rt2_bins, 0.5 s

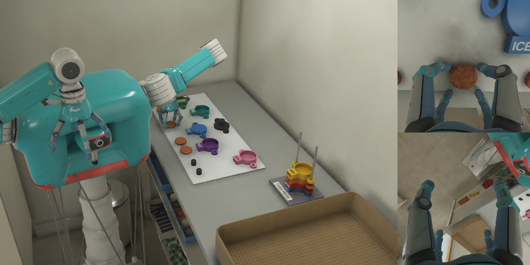R 345 -78 1313, 0 0 -100, 0 100 0, 126, tips 0 -73 123, 72 0 123, 0 72 123, -72 0 123. L -276 454 890, 0 0 -100, 79 62 0, 65, tips 0 39 123, 40 0 123, 0 -39 123, -40 0 123. Base. Camera 1299 -241 1925, -74 40 -54, 47 88 0

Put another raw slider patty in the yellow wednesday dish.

0 128 128 128 128 128 128 0 128 128 128 128 128 128 128 128 128 128 128 128 128 128 123 128 128 128 157 128 120 128 120 128 129 128 136 128 136 128 129 128 128 128
